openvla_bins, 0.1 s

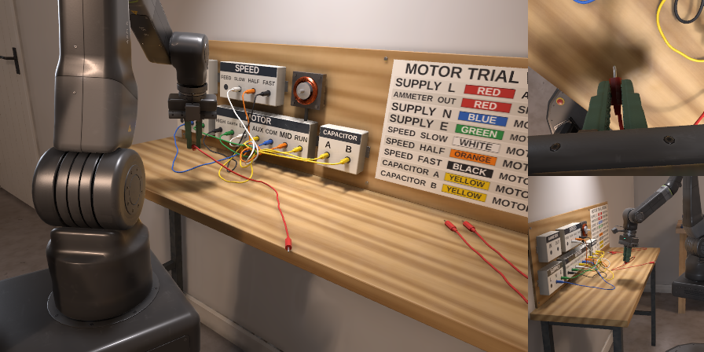R -175 -82 931, -7 87 49, 99 -1 16, 11. Base. Camera 1187, 5 -94 -34

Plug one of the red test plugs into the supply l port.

113 123 138 124 136 130 0 128 128 128
